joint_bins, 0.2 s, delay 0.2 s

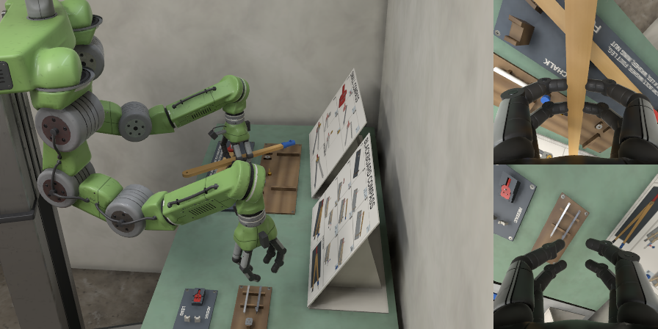R joints 28 -15 73 63 120 157 70, 467 -365 123, 12 7 -99, 94 31 14, 29, tips 18 -23 147, 18 22 147, -18 22 147, -18 -23 147. L joints 3 -18 78 49 53 -139 -21, 494 221 66, 0 0 -100, -33 95 0, 17, tips 19 17 129, 18 -16 129, -18 -16 129, -18 16 129. Torso joints 692. Base. Camera 292 -1435 1035, 12 85 -51, 99 -16 -4

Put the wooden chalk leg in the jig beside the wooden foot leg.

128 128 128 128 128 128 128 58 128 128 128 128 128 128 128 128 128 128 128 128 128 126 123 138 132 123 87 5 128 128 128 128 128 128 128 127 129 128 128 128 128 128 128 128
